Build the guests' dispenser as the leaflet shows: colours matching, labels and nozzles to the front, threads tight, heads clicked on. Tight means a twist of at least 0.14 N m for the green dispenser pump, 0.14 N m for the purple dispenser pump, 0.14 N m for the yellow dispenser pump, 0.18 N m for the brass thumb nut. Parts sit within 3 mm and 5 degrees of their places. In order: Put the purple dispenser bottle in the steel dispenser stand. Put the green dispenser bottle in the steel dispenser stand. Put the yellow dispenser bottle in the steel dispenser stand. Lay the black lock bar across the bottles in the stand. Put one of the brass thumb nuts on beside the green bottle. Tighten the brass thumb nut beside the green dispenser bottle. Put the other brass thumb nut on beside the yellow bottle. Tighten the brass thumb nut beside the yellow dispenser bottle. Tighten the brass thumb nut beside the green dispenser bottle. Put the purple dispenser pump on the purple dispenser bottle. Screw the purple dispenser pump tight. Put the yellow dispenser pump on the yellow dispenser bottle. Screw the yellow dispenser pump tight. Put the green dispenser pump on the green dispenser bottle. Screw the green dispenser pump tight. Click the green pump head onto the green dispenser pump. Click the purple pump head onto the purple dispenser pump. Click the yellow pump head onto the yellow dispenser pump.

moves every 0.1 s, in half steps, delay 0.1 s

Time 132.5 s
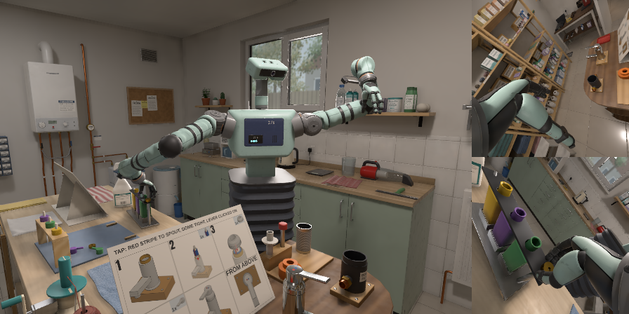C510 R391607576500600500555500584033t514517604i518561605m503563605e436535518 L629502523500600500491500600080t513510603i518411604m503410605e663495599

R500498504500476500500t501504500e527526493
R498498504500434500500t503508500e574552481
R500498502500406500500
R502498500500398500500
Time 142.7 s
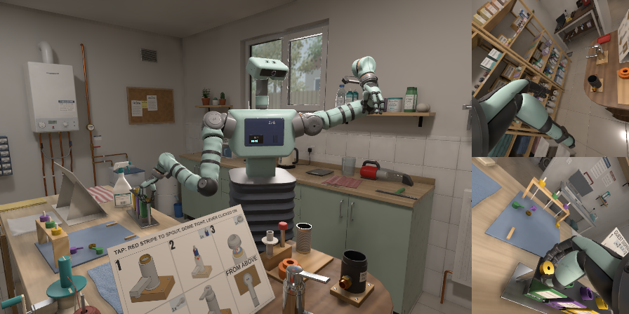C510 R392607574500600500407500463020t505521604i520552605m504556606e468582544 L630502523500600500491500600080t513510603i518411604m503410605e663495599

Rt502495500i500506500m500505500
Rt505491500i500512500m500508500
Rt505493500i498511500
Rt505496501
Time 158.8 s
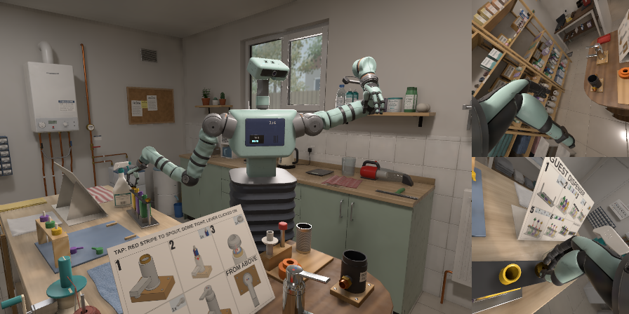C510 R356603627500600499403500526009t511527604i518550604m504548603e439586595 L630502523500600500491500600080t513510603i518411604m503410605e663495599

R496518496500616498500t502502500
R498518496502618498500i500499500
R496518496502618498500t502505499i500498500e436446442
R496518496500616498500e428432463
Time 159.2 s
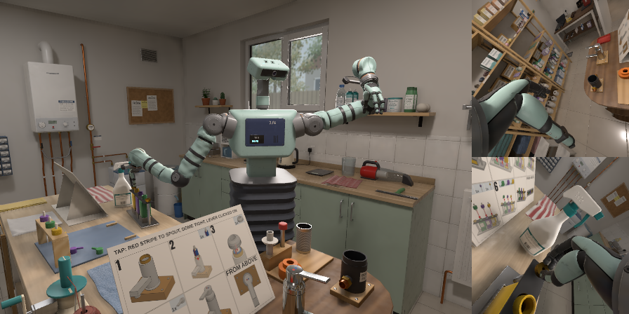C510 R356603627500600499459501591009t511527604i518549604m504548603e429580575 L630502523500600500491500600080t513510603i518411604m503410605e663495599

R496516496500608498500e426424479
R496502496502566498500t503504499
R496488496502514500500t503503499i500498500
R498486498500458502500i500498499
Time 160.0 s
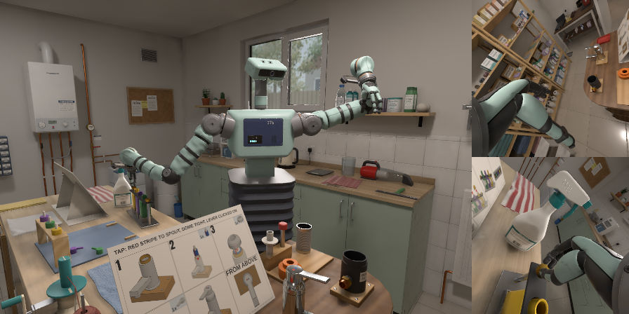C510 R355602626501600500473501596010t513528604i518550605m504551605e426577572 L629502523500600500491500600080t513510603i518411604m503410605e663495599

R502498502498386502500
R500498504498386502500
R500498502498386500500
R500498502498386500500
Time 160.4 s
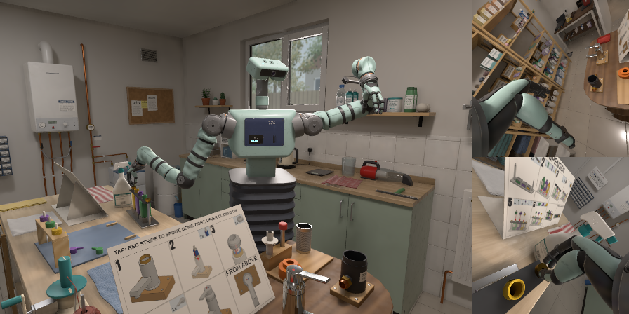C510 R356602626501600500409501541012t513527605i518552605m504551605e437586588 L630502523500600500491500600080t513510603i518411604m503410605e663495599

R502498502496386500500
R502496502496386500500
R502494502496386500500e464452580
R502496502496386500500
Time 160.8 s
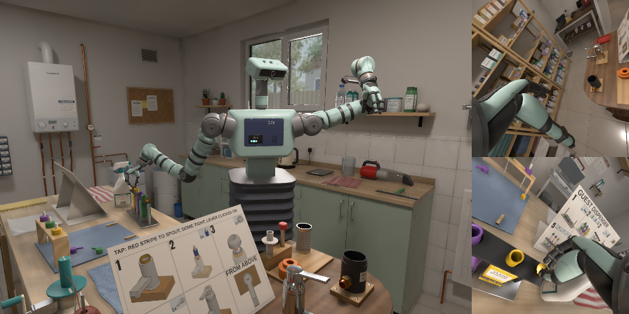C510 R356602626501600501411501455012t513527605i518552605m504551605e436582608 L629502523500600500491500600080t513510603i518411604m503410605e663495599

R500498502498394500500e445434556
R498512500498436500500
R496524498498486500500
R500520498500546500500
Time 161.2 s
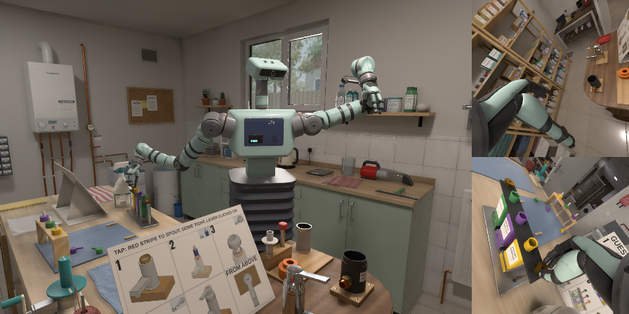C510 R356603626500600500462500408012t513527605i518552605m504551604e426570618 L629502524500600500491500600080t513510603i518411604m503410605e663495599

R500520498502594498500t499500500m499502502e551564451
R498520498500612496500m500502502e555566430
R498520496500616496500m500502502e549558421
R496520496500616498500m500503502e538544412
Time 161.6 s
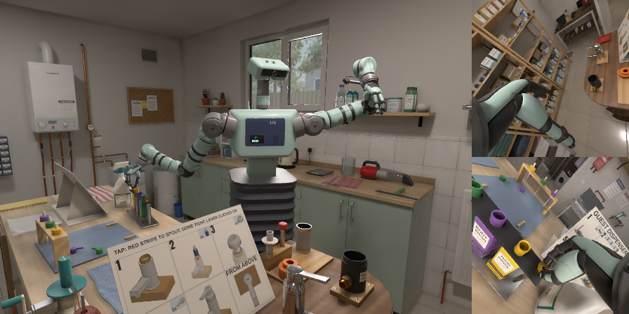C510 R356603626499600500419499442011t511527604i518551605m503550604e434580610 L631502523500600500491500600080t513510603i518411604m503410605e663495599

R498520498500616498500t502500500e525532407
R498518498500618498500m500505503e509516405
R496520496500618498500i499501500
R496518496500616498500
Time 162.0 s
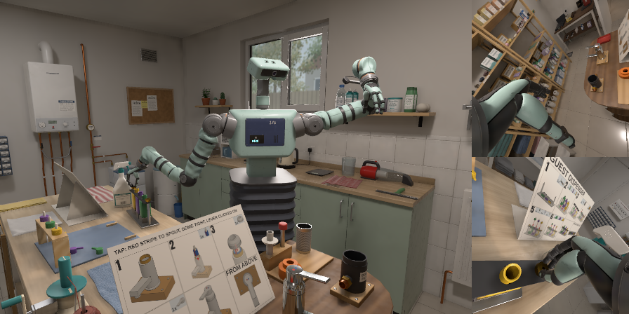C510 R356603627500600500403500526011t512527604i518551605m504550604e438586591 L630502523500600500491500600080t513510603i518411604m503410605e663495599

R496518496500616500500i500502501m500505504
R496518496502616500500t502500501m500506504
R496518496500618498500t503501500e439444448
R494520499500616498500m499507504e429432471
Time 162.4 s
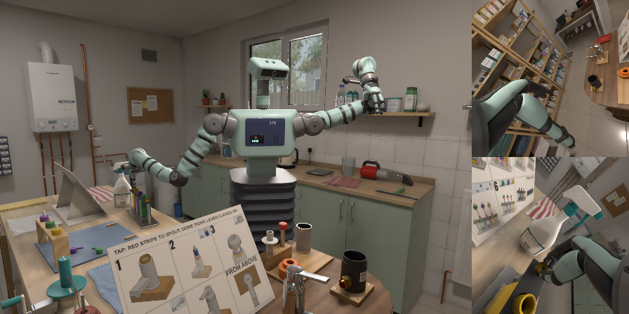C510 R356603627500600500458500591012t512526604i518552606m504550604e428579572 L630502523500600500491500600080t513510603i518411604m503410605e663495599

R494520499502608500500t503500500e427426489
R494518497502566500500m499508505
R494518497500524500500
R494518499t503500501i500499500m500508505
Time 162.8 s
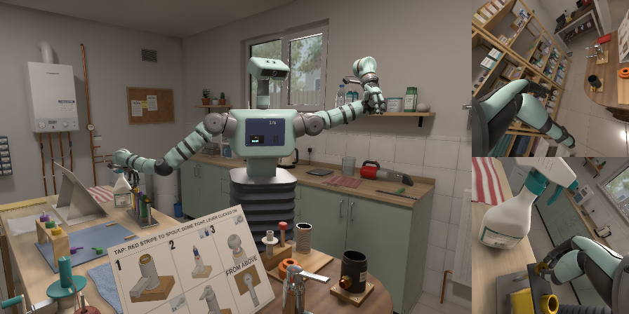C510 R356603627501600500528500596012t512527604i518553606m503551604e414565569 L630502523500600500491500600080t513510603i518411604m503410605e663495599

Rt503499501i500499499
R496516498
R496502498i500499499
R496488498500494500500m500509505
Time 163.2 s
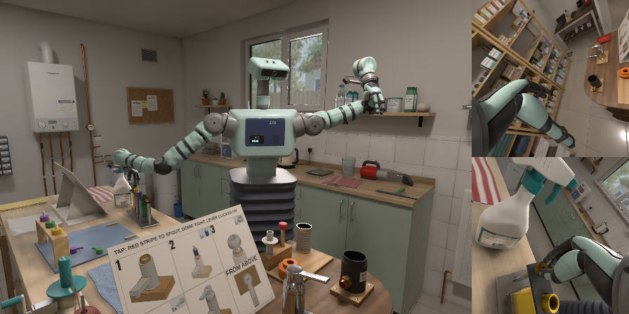C510 R356603627501600500530500595011t514528605i518552605m503551605e414564569 L630502523500600500491500600080t513510603i518411604m503410605e663495599

R498488502500454502500t499500499
R502492502498412502500t498500499m500502500
R506494499500394502500m500495497e574576521
R506492499500390502500t498500500m500493496
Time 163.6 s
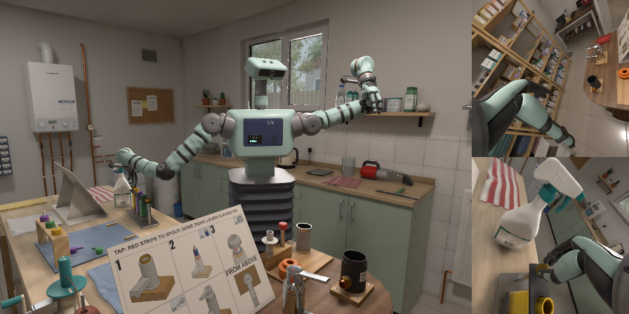C510 R355602626501600499495501600016t514527604i518552605m503559609e421571567 L628501523500600500491500600080t513510603i518411604m503410605e663495599

R506494499498388502500e560552554
R504496502498388502500
R500498502498388502500
R498500502498388500500
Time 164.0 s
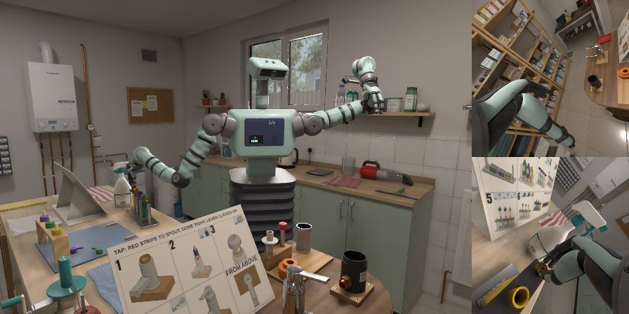C510 R356601626501600500415501553012t513527604i518552605m503552605e435584583 L630502523500600500491500600080t513510603i518411604m503410605e663495599

R500498502498390500500
R502496502498390502500
R502496502496388502500
R502496502496388500500
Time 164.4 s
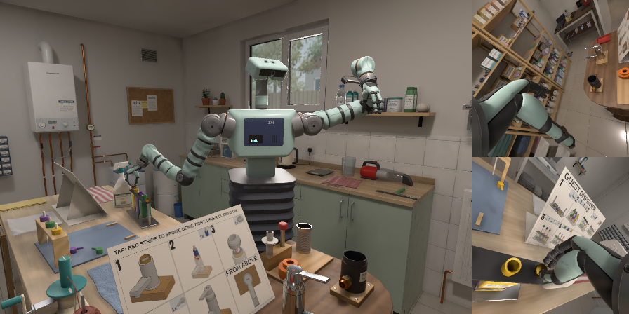C510 R356602626501600501402501481012t512527604i518552605m503552605e435584596 L629502523500600500491500600080t513510603i518411604m503410605e663495599

R500496502498390500500
R500498502498398500500e462442580
R500512500498436498500
R498524500498486498500
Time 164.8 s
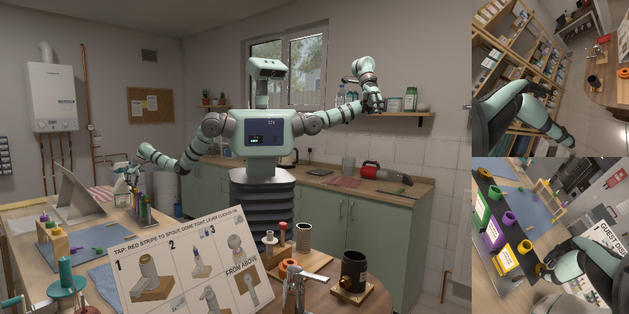C510 R356602626500600501448500415012t512527604i518552605m503552605e428574614 L629502524500600500491500600080t513510603i518411604m503410605e663495599

R498516498500546500500
R498516496500594498500e549558447
R496518496500612498500i500500501e549562425
R496518496500616498500i500501501e544552415
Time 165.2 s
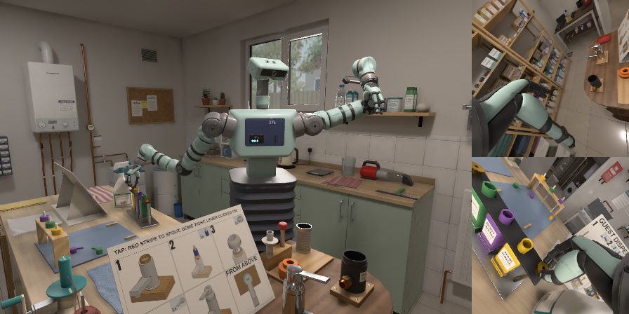C510 R356603626500600500427500431012t511527604i518551604m503552605e431578611 L631502523500600500491500600080t513510603i518411604m503410605e663495599

R496516496500618498500t502499501m500499500e533538410
R496518498500616498500e519524406
R496518498500616498500t503500501
R496516496502618498500i500503502
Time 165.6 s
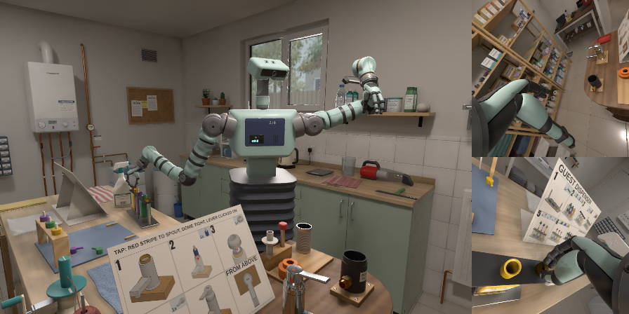C510 R356603627500600499401500512012t511526605i518550605m503552605e437585593 L630502523500600500491500600080t513510603i518411604m503410605e663495599

R496518496502618498500t504500500i500504502
R496518498502616500500t504500500
R496518498502616498500e448452441
R496518496502590498500i500506501
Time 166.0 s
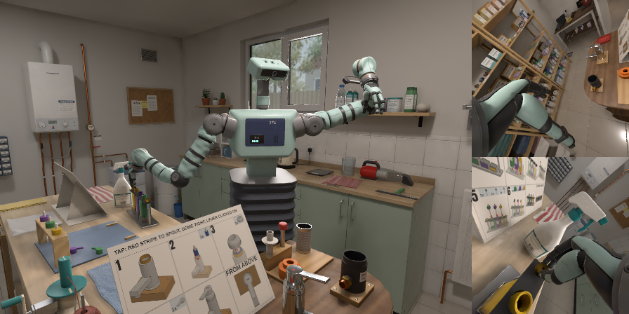C510 R356603627500600499446501584011t512526605i517549605m503552605e430580574 L630502523500600500491500600080t513510603i518411604m503410605e663495599

R494518497502542498500t503500500i501506501
Rt503500500
R496516498i501506502
hold
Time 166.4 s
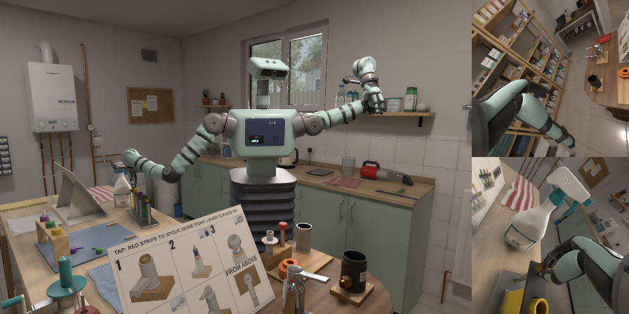C510 R356603627500600500483500599011t513527604i517551605m503552605e423574569 L630502523500600500491500600080t513510603i518411604m503410605e663495599

Ri501506502
R494502501500500500500
Ri501507502
R494504501t500499500i500504501
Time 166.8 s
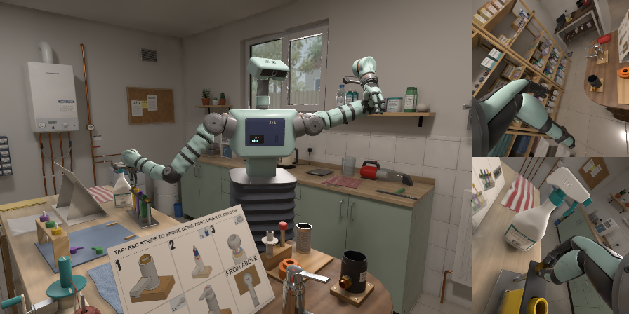C510 R356603627500600500483500598013t514527604i518553606m503553606e424574569 L630502523500600500491500600080t513510603i518411604m503410605e663495599

Ri499497499
hold
R500500500t500501500i500496498
R502492498i500498499m501499499
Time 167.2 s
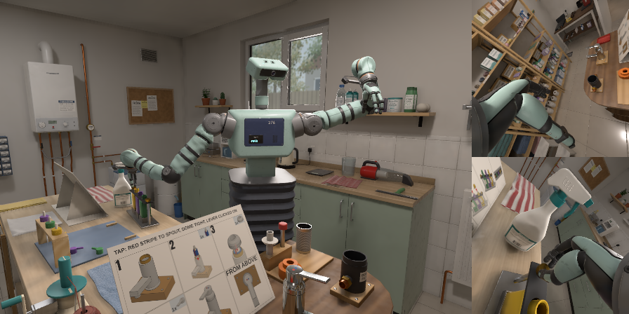C510 R355603627500600500483500598014t514526604i518554606m503552605e424574569 L630502523500600500491500600080t513510603i518411604m503410605e663495599

R502488498500484500500
R502492498500442500500t499500500
R502496500500406500500e550548541
R504494502498394500500m499500501
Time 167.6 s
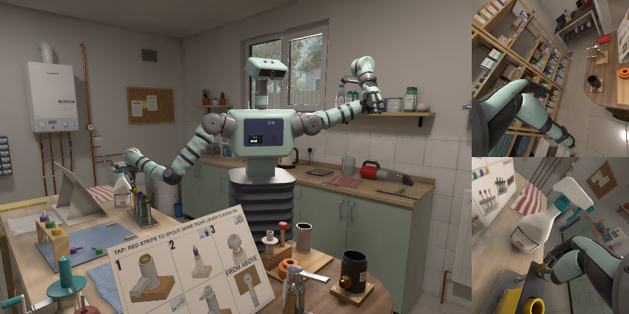C510 R355603626501600500463500593012t514527604i518552605m504551605e427577570 L629502523500600500491500600080t513510603i518411604m503410605e663495599

R506494501498392500500
R502496502498392502500e528520578
R500498502498392502500
R500498502498392500500
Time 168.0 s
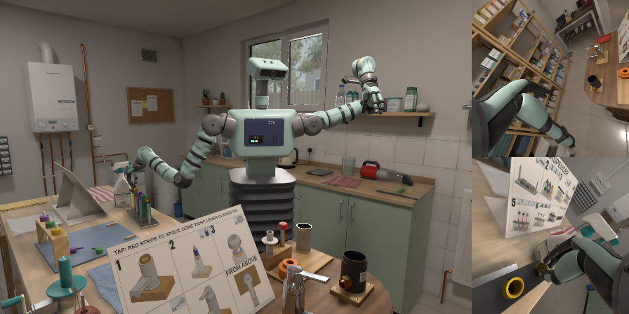C510 R356602626501600501407501536012t513527604i518552605m503552605e435585584 L630502523500600500491500600080t513510603i518411604m503410605e663495599

R500498500498390500500
R500496500496390500500e483472598
R502496502496392500500
R502496502498392500500
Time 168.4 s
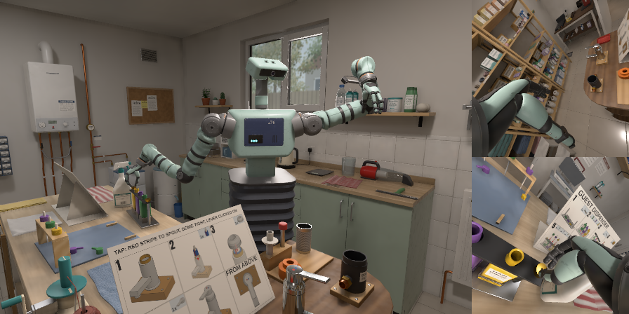C510 R356602626500600501411501455012t513527604i518552605m503551605e434582603 L629502523500600500491500600080t513510603i518411604m503410605e663495599

R500502502498408500500
R498516502498452500500
R498522498498504500500e499504492
R500522498500562498500m500502501e530542461
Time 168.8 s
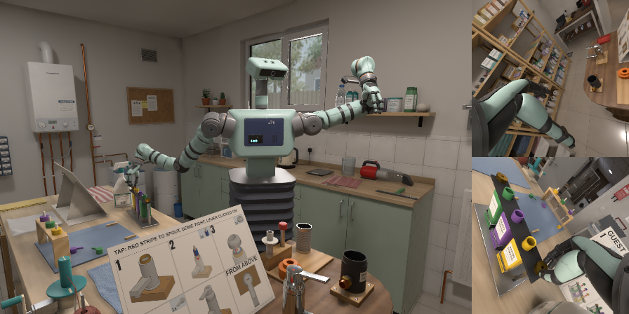C510 R356603627499600500454499411011t513527604i518552605m503550604e427572616 L629502524500600500491500600080t513510603i518411604m503410605e663495599

R500522498500602496500m500503501e550560437
R498522496500614496500i500501501m500503502e551558423
R496522496500616496500e542546414
R496522496500616498500e529534407
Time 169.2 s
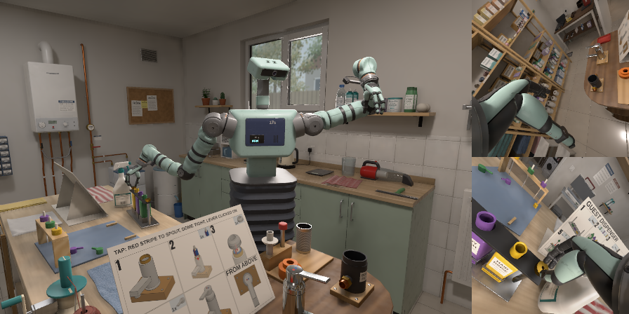C510 R356603627499600500410499456011t511527604i518551605m503550604e434581605 L631502523500600500491500600080t513510603i518411604m503410605e663495599

R496522496500616498500m500504503
R496522496500618498500t502501500m500505503
R494522497500616498500t503501500i500503501m501506503
R494522497500616498500
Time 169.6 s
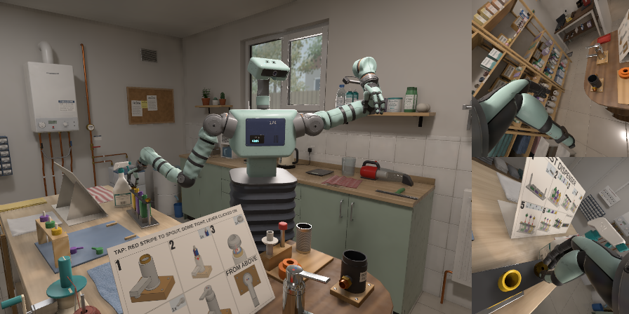C510 R356603627499600500409499542011t511526604i518550605m503549604e436585585 L631502523500600500491500600080t513510603i518411604m503410605e663495599

R494522497500616498500t504502501i501504502m500507504
R492522497500616498500i501505502m500508504e443446447
R492522497500616498500e433434470
R492522499500616498500t504501500i500506501m500508504e425422491
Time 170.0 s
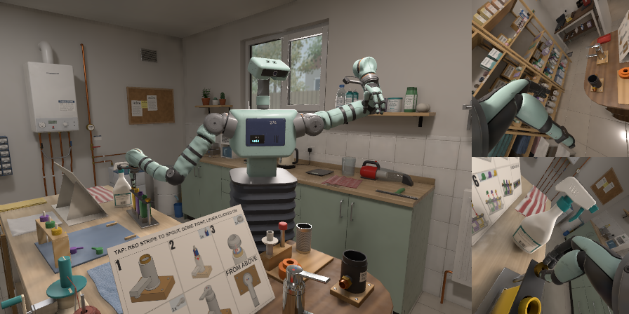C510 R356603627500600500485500599010t511527605i518549605m504550604e421571568 L631502523500600500491500600080t513510603i518411604m503410605e663495599

R492516499500598498500i500507501
R494500499500552500500t504500500m499508504
R496490500500496500500t503500500i500505501
R500492500500440500500t499499500i500498500
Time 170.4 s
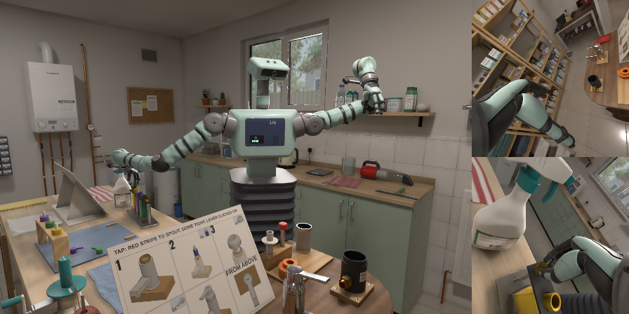C510 R356603626500600500539500592013t515528605i518555606m504553606e411561568 L630502523500600500491500600080t513510603i518411604m503410605e663495599

R504494498498402502500i500496499m500499499
R506492497500388502500t497499500m500495498e578580514
R506492497500386502500m500494497e572572535
R506496499500386502500e559556550
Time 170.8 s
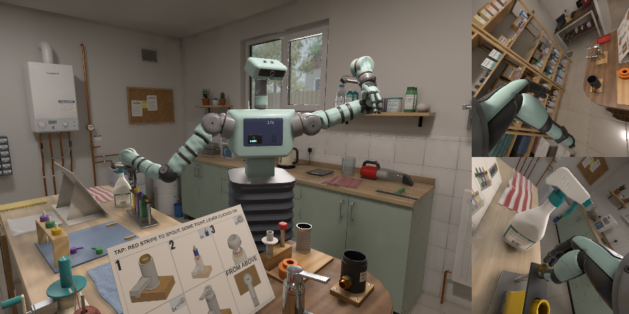C510 R355603626501600500476501597014t514527605i518553605m503556607e424574568 L629502523500600500491500600080t513510603i518411604m503410605e663495599

R502498502498386502500
R498498504498386500500
R498498502498386500500
R500498502498386502500
